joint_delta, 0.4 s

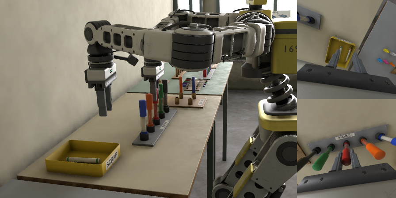R joints 94 13 -100 98 -87 81 -93, 389 14 117, 0 0 -100, 3 100 0, 23. L joints 94 68 -88 98 -88 95 -145, 438 367 181, 0 0 -100, -10 100 0, 40. Torso joints 380. Base. Camera 73 1201 464, 27 -92 -28, -96 -26 -5

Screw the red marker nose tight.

R500500500500500500500522 B500500500
